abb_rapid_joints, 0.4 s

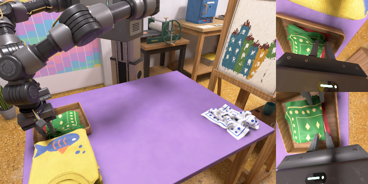R joints 84 7 -118 81 -38 1 -77, 546 15 843, 7 39 -92, 88 -45 -13, 22. L joints 86 -3 -131 46 -59 35 25, 601 108 846, -19 -5 -98, 85 -51 -13, 22. Torso joints 791. Base. Camera 850 668 1335, -73 -44 -52, -51 86 0
T_ROB_R: MoveAbsJ [84.0,7.4,-118.3,80.9,-37.5,0.8,-76.9], vmax, fine, tool0;
T_ROB_R: g_MoveTo 22.3;
T_ROB_L: MoveAbsJ [85.8,-3.0,-131.1,45.5,-59.3,34.5,25.3], vmax, fine, tool0;
T_ROB_L: g_MoveTo 21.8;
Set_torso [790.9];
Set_base [0.0,0.0,0.0];

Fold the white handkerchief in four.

T_ROB_R: MoveAbsJ [89.1,8.2,-116.6,86.3,-42.5,0.1,-72.3], vmax, fine, tool0;
T_ROB_L: MoveAbsJ [90.8,1.4,-126.2,54.3,-61.2,30.2,27.1], vmax, fine, tool0;
